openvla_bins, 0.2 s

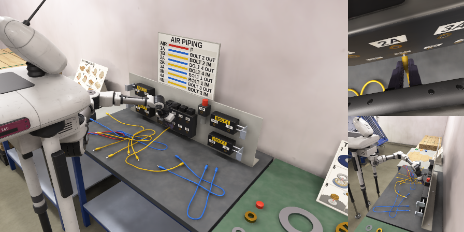R -23 63 1573, 28 62 73, 76 32 -57, 12. Base. Camera 1705, 4 -89 -46

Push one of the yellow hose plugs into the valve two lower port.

131 127 131 128 128 128 0 128 128 128
